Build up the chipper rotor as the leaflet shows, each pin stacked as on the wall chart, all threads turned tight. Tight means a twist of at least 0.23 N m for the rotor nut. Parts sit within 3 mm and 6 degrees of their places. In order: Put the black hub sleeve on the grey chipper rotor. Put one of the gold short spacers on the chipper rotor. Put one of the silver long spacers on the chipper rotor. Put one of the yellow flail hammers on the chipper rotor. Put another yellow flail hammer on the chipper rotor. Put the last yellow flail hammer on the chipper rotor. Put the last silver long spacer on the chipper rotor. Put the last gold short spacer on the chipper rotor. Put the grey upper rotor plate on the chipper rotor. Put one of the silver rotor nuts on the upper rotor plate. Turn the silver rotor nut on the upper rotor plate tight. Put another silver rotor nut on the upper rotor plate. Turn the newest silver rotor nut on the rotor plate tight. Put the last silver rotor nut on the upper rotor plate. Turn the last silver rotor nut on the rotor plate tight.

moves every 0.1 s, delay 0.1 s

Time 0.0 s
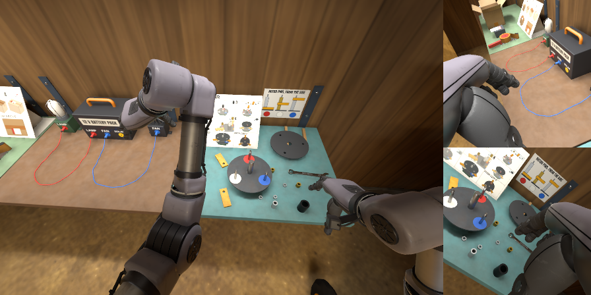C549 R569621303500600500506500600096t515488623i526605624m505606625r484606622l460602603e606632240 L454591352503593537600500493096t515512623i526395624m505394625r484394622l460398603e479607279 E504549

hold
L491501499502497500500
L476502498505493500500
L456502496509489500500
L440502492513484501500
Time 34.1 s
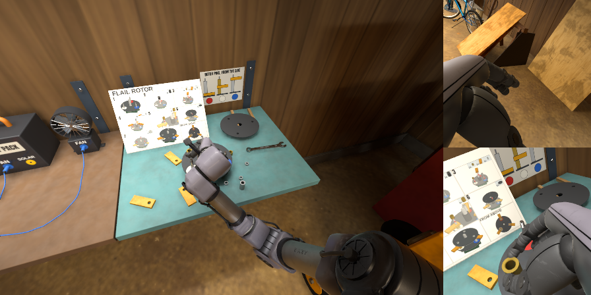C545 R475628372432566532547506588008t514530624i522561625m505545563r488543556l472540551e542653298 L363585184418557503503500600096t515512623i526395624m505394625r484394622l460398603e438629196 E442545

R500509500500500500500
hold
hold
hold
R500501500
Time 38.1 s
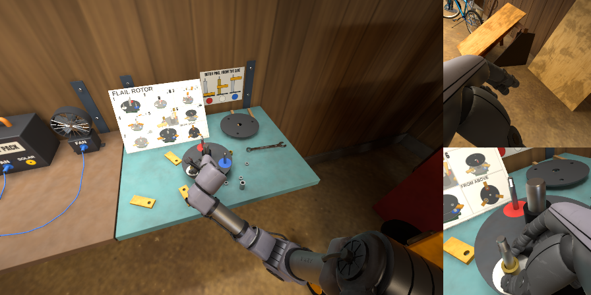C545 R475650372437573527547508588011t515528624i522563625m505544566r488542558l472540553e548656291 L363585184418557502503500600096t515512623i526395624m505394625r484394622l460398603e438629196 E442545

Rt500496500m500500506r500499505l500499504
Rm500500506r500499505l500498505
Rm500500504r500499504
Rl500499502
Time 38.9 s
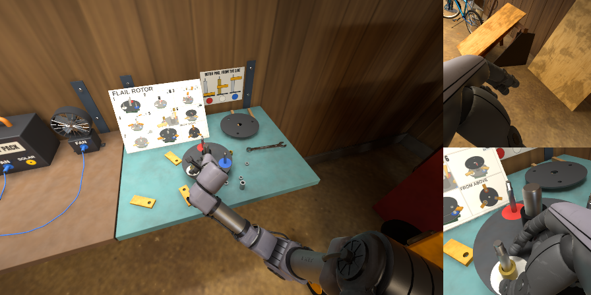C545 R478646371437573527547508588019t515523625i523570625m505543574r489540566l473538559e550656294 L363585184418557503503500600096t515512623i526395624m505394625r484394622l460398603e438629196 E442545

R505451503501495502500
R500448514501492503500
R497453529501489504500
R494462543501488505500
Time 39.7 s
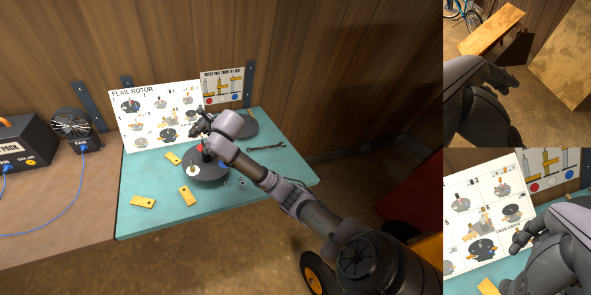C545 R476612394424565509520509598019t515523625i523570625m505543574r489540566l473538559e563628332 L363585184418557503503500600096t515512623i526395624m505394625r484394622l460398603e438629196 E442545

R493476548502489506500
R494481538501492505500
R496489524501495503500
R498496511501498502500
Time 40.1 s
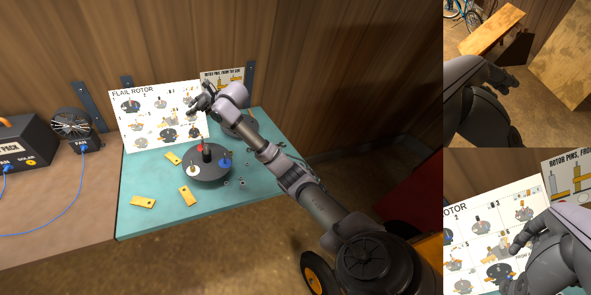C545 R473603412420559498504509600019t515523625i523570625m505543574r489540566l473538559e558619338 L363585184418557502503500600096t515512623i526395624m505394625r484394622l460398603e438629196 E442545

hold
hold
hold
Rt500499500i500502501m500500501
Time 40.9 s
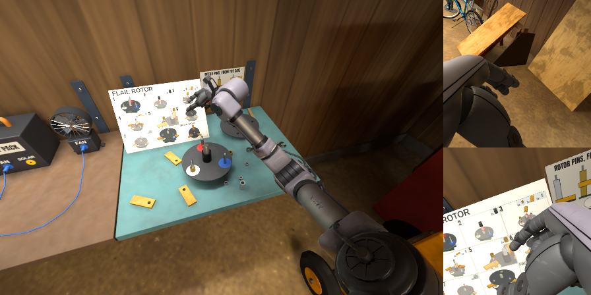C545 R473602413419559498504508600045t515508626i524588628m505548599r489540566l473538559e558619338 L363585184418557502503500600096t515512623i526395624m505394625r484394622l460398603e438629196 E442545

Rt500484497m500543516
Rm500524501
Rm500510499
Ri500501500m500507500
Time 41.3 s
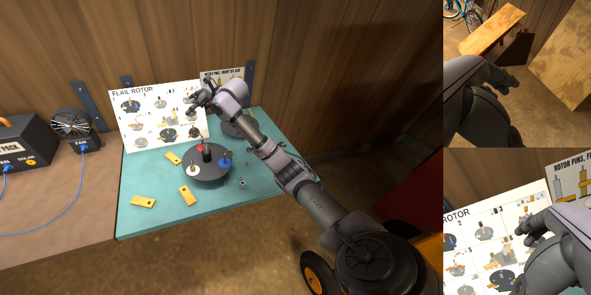C545 R473602413419559498504508600096t515488623i526605625m505601625r489540566l473538559e558619338 L363585184418557502503500600096t515512623i526395624m505394625r484394622l460398603e438629196 E442545

R500502500 L500502500
R500507500e500507500 L500507500e500507500
R500515500e499515500 L500515500e499515500
R500522500e500521500 L500522500e500522500
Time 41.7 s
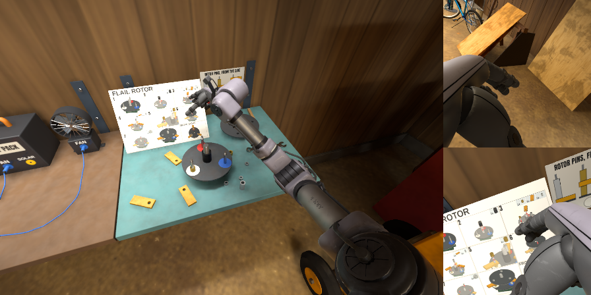C545 R473603413419559498504508600096t515488623i526605625m505607625r489540566l473538559e558620338 L363585184418557503503500600096t515512623i526395624m505394625r484394622l460398603e439631196 E442545

R500525500e501523499 L500526500e502525499
R500526500e502523499 L500526500e502525499
R500522500e501521500 L500522500e500521500
R500520500e500520500 L500520500e500520500
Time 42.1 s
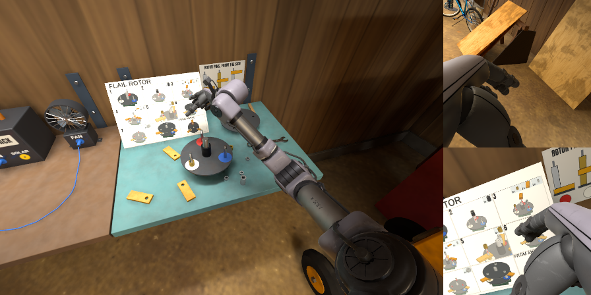C545 R473604413419559498504508600096t515488623i526605625m505607625r489540566l473538559e558621338 L363587184418557503503500600096t515512623i526395624m505394625r484394622l460398603e439632196 E442545

R500519500e500520500 L500519500e499520500
R500520500e500520500 L500520500e500520500
R500520500e500520500 L500520500e500520500
R500519500e499520500 L500519500e499519500
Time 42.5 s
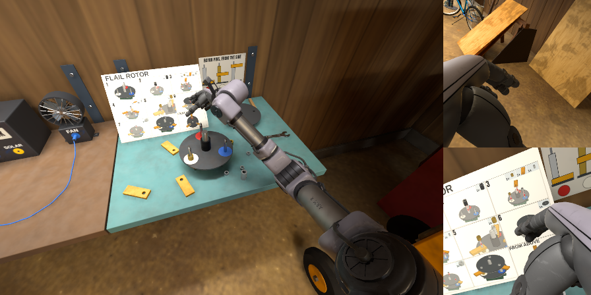C545 R473604413419559498504508600096t515488623i526605625m505607625r489540566l473538559e558621338 L363587184418557502503500600096t515512623i526395624m505394625r484394622l460398603e439632196 E442545

R500514500e498518502 L500514500e497516502
R500507500e498511502 L500507500e497509502
hold
hold
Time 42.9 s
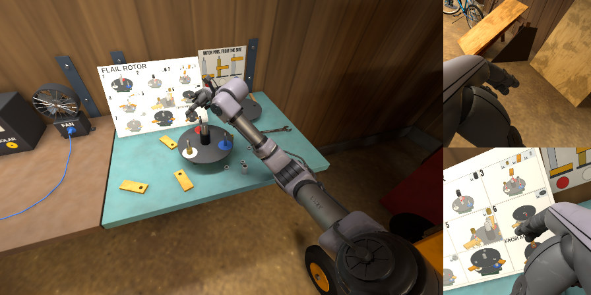C545 R473602413419558498504508600096t515488623i526605625m505607625r489540566l473538559e558619338 L363584184418557502503500600096t515512623i526395624m505394625r484394622l460398603e438629196 E442545

hold
hold
R512502507500495502500t500506502i500499501m500499500
R525503516501490504500t500509502i500495501m500495500
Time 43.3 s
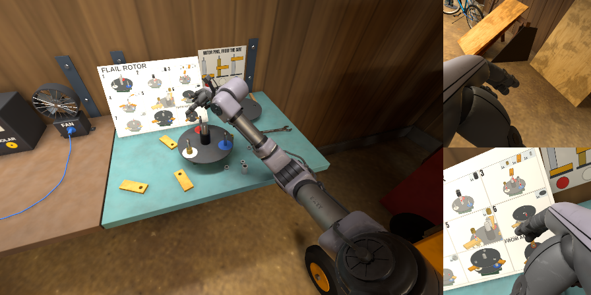C545 R474603414418558496501508600096t515489623i526605625m505606625r489540566l473538559e561618339 L363584184418557502503500600096t515512623i526395624m505394625r484394622l460398603e439629196 E442545

R541505525502486505500t500512501i499492501m500492500
R549506529501484506500t500511500i499491500m500490500
R550505531501483508500t500509500i499491500m500490500
R549506531502483508500t500509500i499491500m500489500
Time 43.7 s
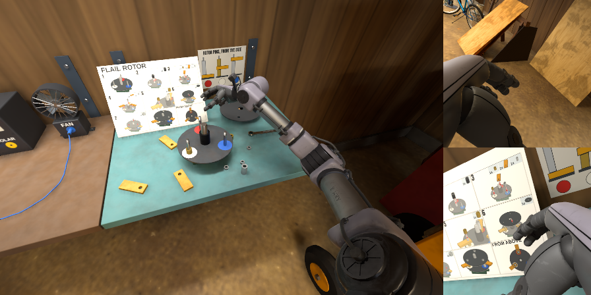C545 R492605425417551478478506597076t515503625i525593626m505595625r489540566l473538559e579604343 L363585184418557503503500600096t515512623i526395624m505394625r484394622l460398603e438629196 E442545

R539519525502486507500t500510500i499490500m500489500
R527534516502489505500t500511500i499489500m500489500
R507543504501492503500t500510500i499489500m500490500
R491545496501495502500t500508500i499490500m500490500
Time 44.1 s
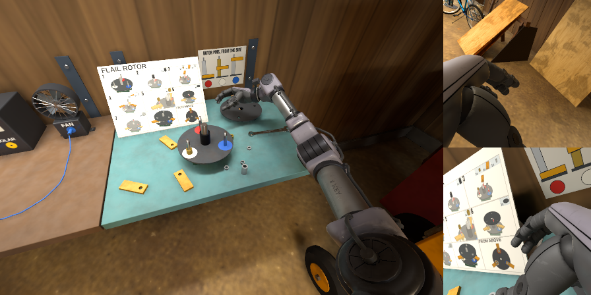C545 R504617431418544465461501592050t515516625i523579626m505581625r489540566l473538559e569600346 L363585184418557502503500600096t515512623i526395624m505394625r484394622l460398603e438629196 E442545

R477537490t500502500i500496500m500495500
R471526487t500502500i500497500m500496500
R471519487t500503499i500497499
R474514489t500500499i500499500m500499500
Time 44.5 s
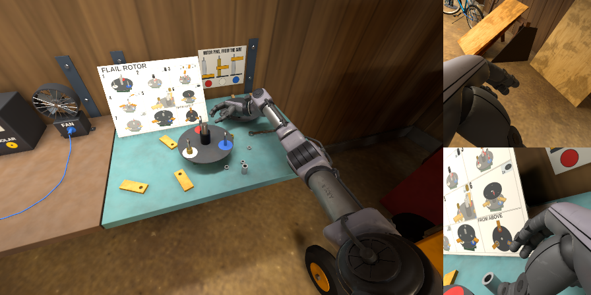C545 R493629426418544463459500591039t515520625i523573625m505574625r489540566l473538559e566608343 L363585184418557502503500600096t515512623i526395624m505394625r484394622l460398603e438629196 E442545

R482509493t499500500m500499500
R493504497t500499500
hold
hold
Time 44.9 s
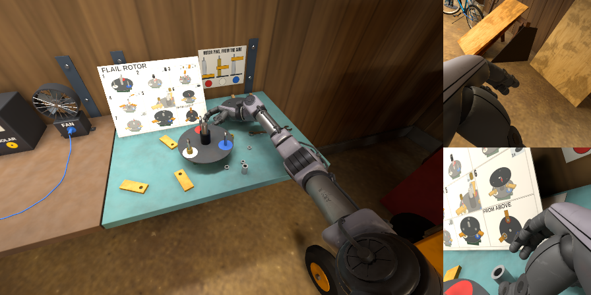C545 R488632424418544464459500591039t515520624i523574626m505573625r489540566l473538559e565611342 L363585184418557502503500600096t515512623i526395624m505394625r484394622l460398603e438629196 E442545

hold
hold
R492505497
R486509494t500501500i500497500m500498500
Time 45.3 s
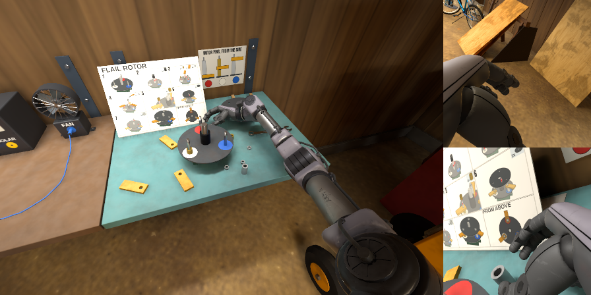C545 R487632424418544464459500591039t515520624i523574626m505573625r489540566l473538559e564611342 L363585184418557503503500600096t515512623i526395624m505394625r484394622l460398603e438629196 E442545

R483511492t500504500i499494500m500495500
R485511493m500495500
R491506496t500504500
R497502499t500501500i500498500
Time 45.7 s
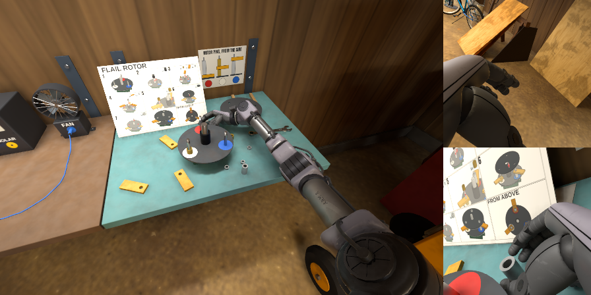C545 R481636421418544464459500591030t515524624i522568626m505568625r489540566l473538559e562614341 L363585184418557502503500600096t515512623i526395624m505394625r484394622l460398603e438629196 E442545

Rt500507499i500496499m500496499r500500499l500500499
Rt500501500i500499500m500498500r500500501l500500501
Rt500504500i500496500m500495500r500500501l500500501
Rt500505500i500496500
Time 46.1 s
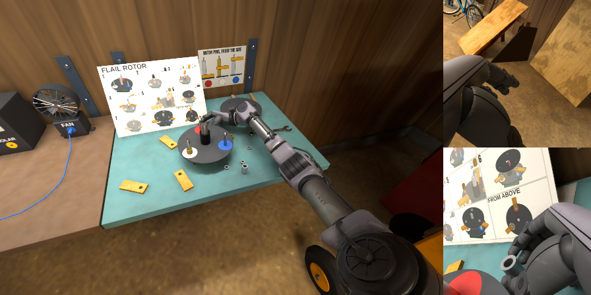C545 R481636421418544464459500591023t515527624i522565626m505565625r489540566l473538560e562615341 L363585184418557502503500600096t515512623i526395624m505394625r484394622l460398603e438629196 E442545

Rt500509500i499494500m500495500
Rt500498500i499495500m500499500
Rt500503499i500497499m500498499r500500499l500500499
Rt501510497i500495498m500495498r500500497l500500498
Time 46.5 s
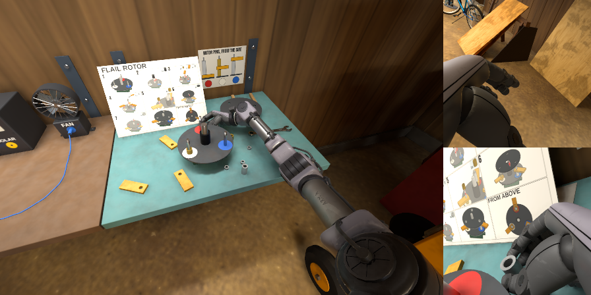C545 R481636421418544464460500591019t515528624i522561626m505562625r489540566l473538560e562614341 L363585184418557503503500600096t515512623i526395624m505394625r484394622l460398603e438629196 E442545

Rt502518494i500494497m500493496l500500497
Rt502517495m500493497r500500497
Ri499491497m500492497r500500497l500500498
Rr500500497l500500498
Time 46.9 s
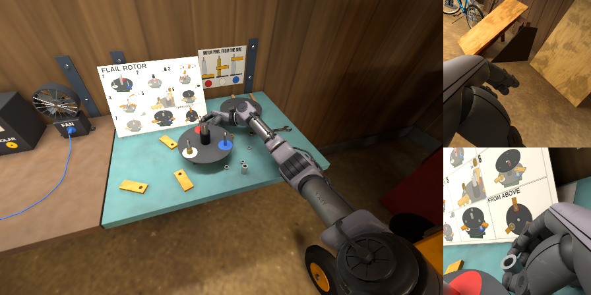C545 R481636421418544464459500591016t515531624i522561625m505561625r489540562l473538557e562614341 L363585184418557502503500600096t515512623i526395624m505394625r484394622l460398603e438629196 E442545

Rr500500497l500500498
Rt501516495r500501497l500500498
R501498501
R509492505r500501497l500501498
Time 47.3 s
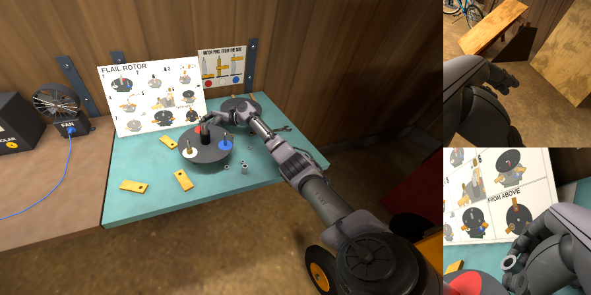C545 R481636421418544464459500591015t515531624i522561625m505561625r488541558l473538554e562614341 L363585184418557502503500600096t515512623i526395624m505394625r484394622l460398603e438629196 E442545

R516483510500502500500
R507470513500510499500
R493459514500518498500t502516495r500501499l500501498
R483460509500519499500
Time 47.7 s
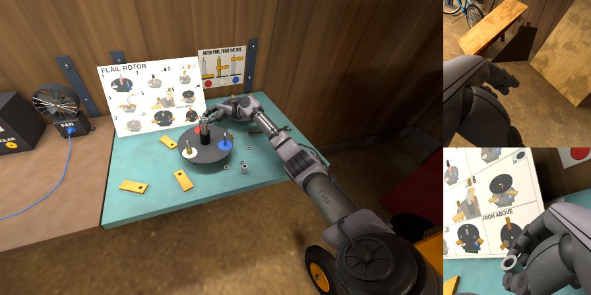C545 R484625427415546475472501596015t515531624i522561625m505561625r488542556l473539552e566613341 L363585184418557503503500600096t515512623i526395624m505394625r484394622l460398603e438629196 E442545

R483469506500516500500
R489483504500510500500
R496493502
hold
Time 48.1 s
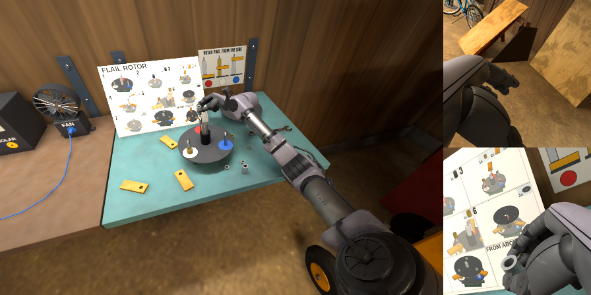C545 R479616429412546489488501599015t515531624i522561625m505561625r488542556l472539551e564615340 L363585184418557502503500600096t515512623i526395624m505394625r484394622l460398603e438629196 E442545

hold
L500499500
R500496500e501496500 L500496500e500496500
R500489500e501489500 L500489500e500489500
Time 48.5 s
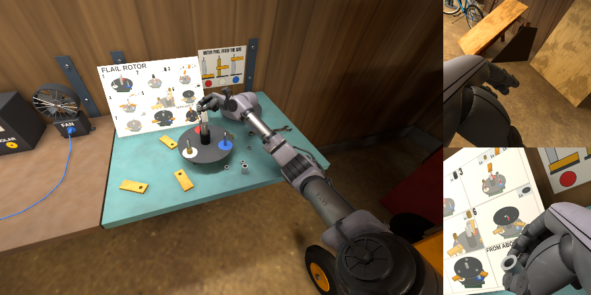C545 R479616429412546489488501599015t515531624i522561625m505561625r488542556l472539551e564615340 L363585184418557502503500600096t515512623i526395624m505394625r484394622l460398603e438629196 E442545

R500481500e501482500 L500481500e500482500
R500475500e500478501 L500476500e498477501
R500473500e500477501 L500474500e498475501
R500475500e500477501 L500475500e498476501
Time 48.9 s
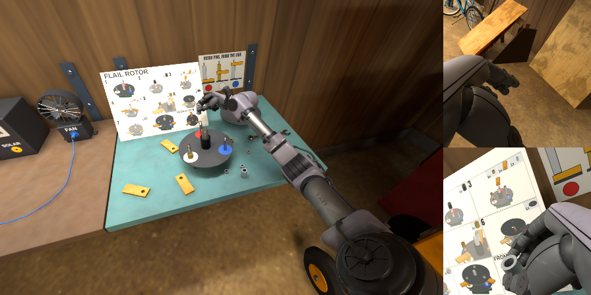C545 R479614429412546489488501599015t515531624i522561625m505561625r488542556l472539551e564615340 L363583184418557502503500600096t515512623i526395624m505394625r484394622l460398603e438628197 E442545

R500479500e500479500 L500479500e500479500
R500481500e500480500 L500481500e501481500
R500481500e500480500 L500481500e501481500
R500479500e500479500 L500480500e500479500
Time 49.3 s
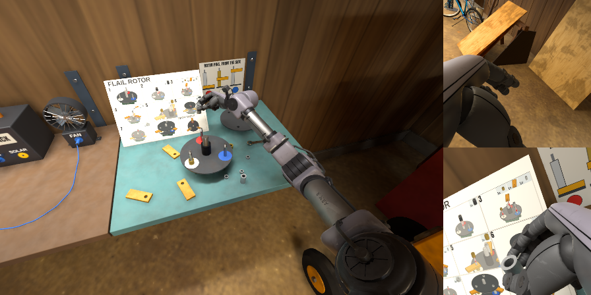C545 R479614429412546489488501599015t515531624i522561625m505561625r488542556l472539551e564615340 L363583184418557502503500600096t515512623i526395624m505394625r484394622l460398603e437628197 E442545

R500479500e500480500 L500480500e500480500
R500483500e500481500 L500483500e501482499
R500489500e500484499 L500489500e503487498
hold
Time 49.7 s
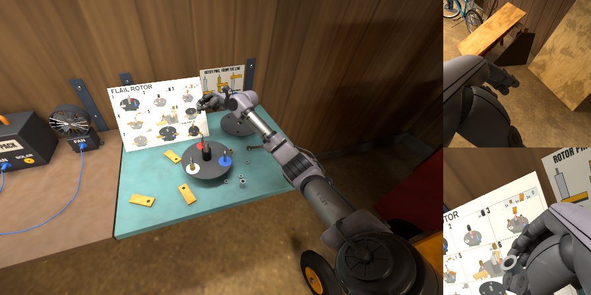C545 R479616429412546489488501599015t515531624i522561625m505561625r488542556l472539551e564615340 L363584184418557502503500600096t515512623i526395624m505394625r484394622l460398603e438629196 E442545

hold
Rt503516495r500501500l500501500
hold
R500499501
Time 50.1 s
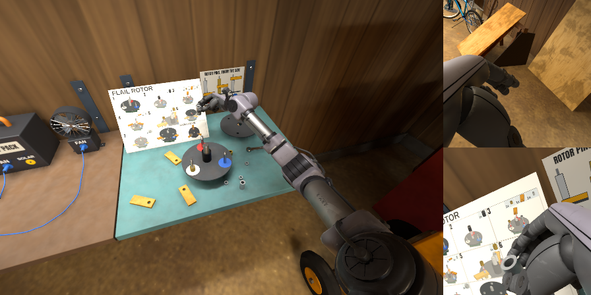C545 R479616429412546489488501599015t516531624i522561625m505561625r488543556l472540551e564615340 L363585184418557503503500600096t515512623i526395624m505394625r484394622l460398603e438630196 E442545

R504499494498503497500
R510496480493510490500
R519493465490518483500
R525491454489526480500
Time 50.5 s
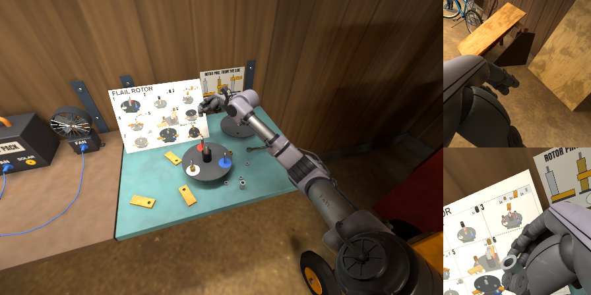C545 R484615422418557496502510600015t516531624i522561625m505561625r488543556l472540551e572616339 L363585184418557503503500600096t515512623i526395624m505394625r484394622l460398603e438630196 E442545

R529490446493532481500m500494498
R530490443501534486500
R532491443508532494500
R533493442514528504500
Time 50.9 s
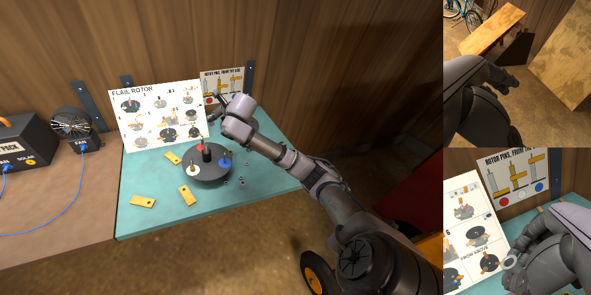C545 R497611400436570532550506586015t516531624i522561625m505561625r488543556l472540551e579621334 L363585184418557503503500600096t515512623i526395624m505394625r484394622l460398603e438630196 E442545

R530505448516521510500
R525525457515514512500
R516538472510507509500
R507539487505503504500
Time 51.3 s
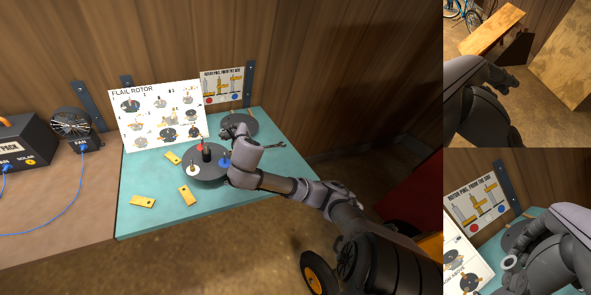C545 R508619383438551559568498573015t516531624i522561625m505561625r488543556l472540551e590633319 L363585184418557503503500600096t515512623i526395624m505394625r484394622l460398603e438630196 E442545

R502530497
R500515501
L500500501
R500500500
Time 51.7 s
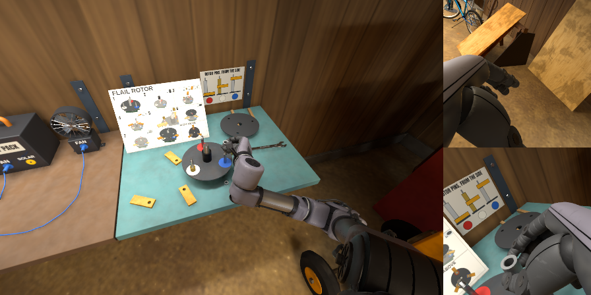C545 R508626382438550560569497573015t516531624i522561625m505561625r488543556l472540551e591639313 L363585184418557502503500600096t515512623i526395624m505394625r484394622l460398603e438630196 E442545

hold
hold
R500501500
R500503500500500499500
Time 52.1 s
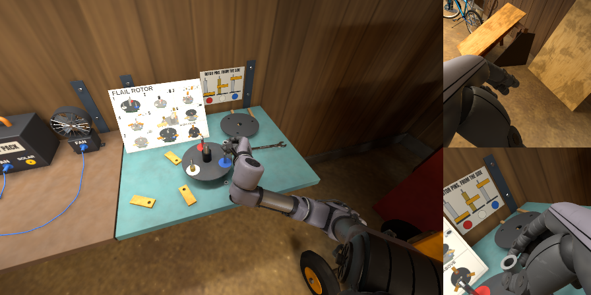C545 R508627382438550560568498573015t516531624i522561625m505561625r488543556l472540551e591639312 L363585184418557502503500600096t515512623i526395624m505394625r484394622l460398603e438630196 E442545

R499504499500500498500
R499505499
R499505500500500499500
R500505500
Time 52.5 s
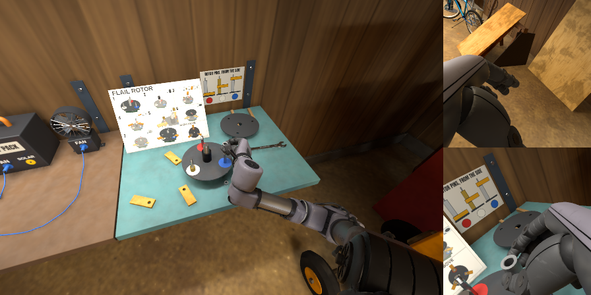C545 R508629382439551560568496573015t516531624i522561625m505561625r488543556l472540551e589641310 L363585184418557502503500600096t515512623i526395624m505394625r484394622l460398603e438630196 E442545

R500505500t501516495
R500506500
R500505500
R500505500
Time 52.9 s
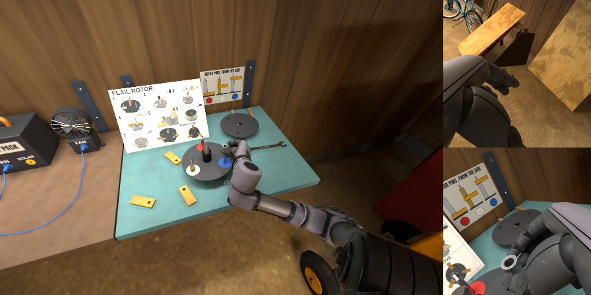C545 R508631382439552560568496573015t515531624i522561625m505561625r488543556l472540551e589643308 L363585184418557502503500600096t515512623i526395624m505394625r484394622l460398603e438630196 E442545

R500505500
R501505500
R501505500
R500504500
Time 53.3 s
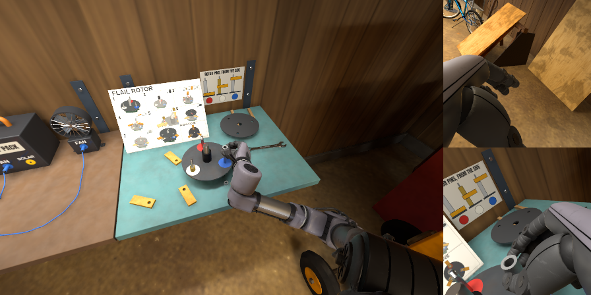C545 R508633382439552560568496573015t515531624i522561625m505561625r488543556l472540551e589643307 L363585184418557502503500600096t515512623i526395624m505394625r484394622l460398603e438630196 E442545

hold
hold
R500500501
hold
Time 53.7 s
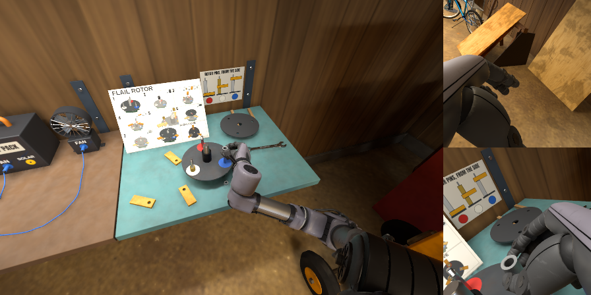C545 R508634382439552560568496573015t515531624i522561625m505561625r488543556l472540551e589644307 L363585184418557502503500600096t515512623i526395624m505394625r484394622l460398603e438630196 E442545

R500503500
R500510500
R500516500
R500517500
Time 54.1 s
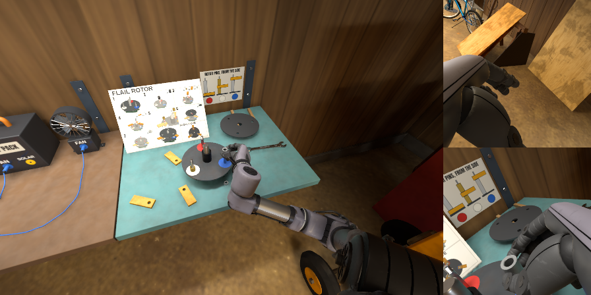C545 R508638382439552560568496573015t515531624i522561625m505561625r488543556l472540551e589645304 L363585184418557502503500600096t515512623i526395624m505394625r484394622l460398603e438630196 E442545

R500517500
R500516500
R500515500
R500511500
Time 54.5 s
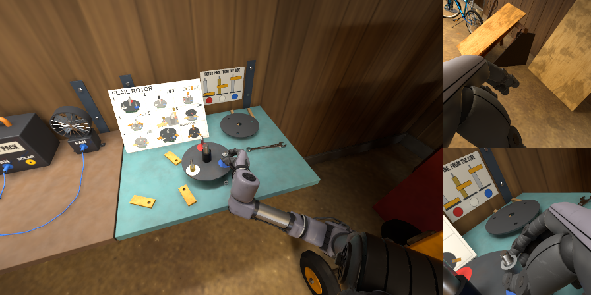C545 R508645381439552560568496573015t515531624i522561625m505561625r488543556l472540551e589647300 L363585184418557502503500600096t515512623i526395624m505394625r484394622l460398603e438630196 E442545

R500506501
R500502501
R500501500
hold
hold
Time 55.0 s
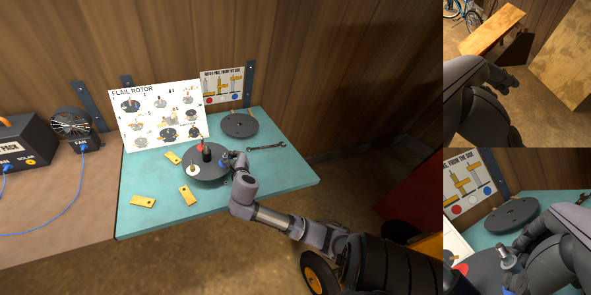C545 R508646381439552560568496573017t516530624i522562626m505561625r488543556l472540551e589648299 L363585184418557502503500600096t515512623i526395624m505394625r484394622l460398603e438630196 E442545

Rt501509498i500495499m500496499
Rt500501500i500499500m500499500
Rt500499500i500501500m500501500
hold
Rt500500499i500501500m500501500
Rt500499500i500501500m500501500
Rt500496500i500504500m500505500
Rt500492501i501507500m500510500r500498504l500498504
Rt500494500m500507500r500497506l500499504
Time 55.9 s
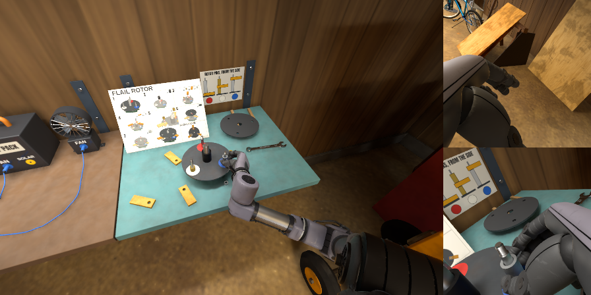C545 R508646382439552560568496573027t516525624i522567625m505568625r488543557l472540552e589648299 L363585184418557502503500600096t515512623i526395624m505394625r484394622l460398603e438630196 E442545

Rt500498500r500497507l500499505
Rr500499505l500499504
Ri500501500r500500504l500499504
R502497498
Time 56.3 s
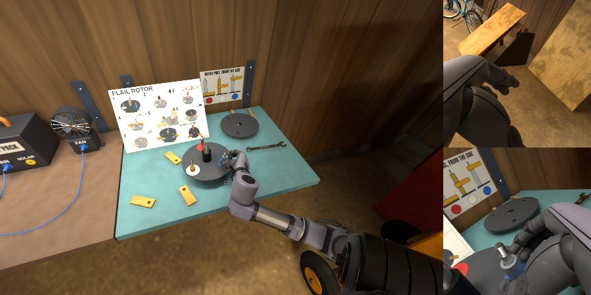C545 R508646382439552560568496573033t516523624i523570626m505571625r489540564l473538558e589648299 L363585184418557502503500600096t515512623i526395624m505394625r484394622l460398603e438630196 E442545

R507492493
R511489489 L500500500
R513488489
R510490491
